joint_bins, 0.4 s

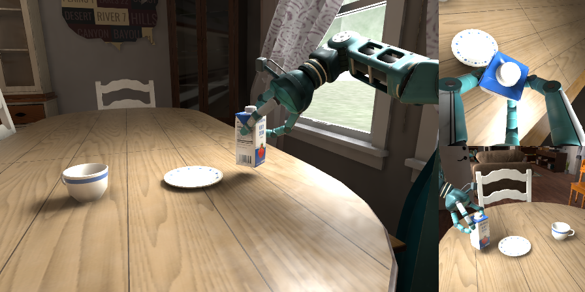R joints 87 -11 121 57 -95 53, 243 -317 118, 41 -57 -71, -81 -58 -1, 49, tips 0 -55 152, 18 11 150, -20 11 151. Torso joints 677. Camera 532 282 241, -29 -92 -25, -95 31 -1

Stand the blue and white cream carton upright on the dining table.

137 125 122 127 132 120 59 128 128 128 129 128 128 128 128 129 128
